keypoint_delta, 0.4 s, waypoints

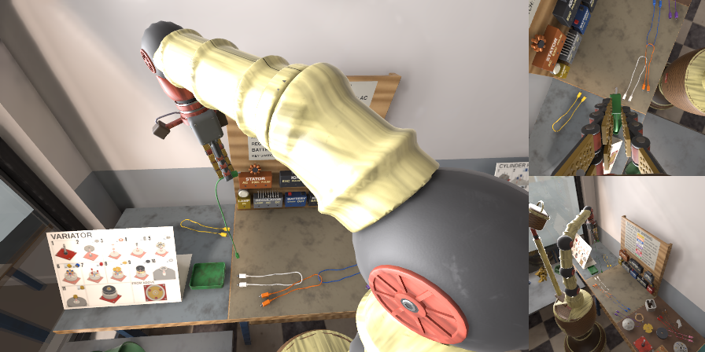R -99 334 409, 19 98 10, 46 0 -89, 11. Base. Camera 863, 0 65 76, 100 0 0

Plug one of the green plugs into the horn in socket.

R585458408505500492496500514 B500500500
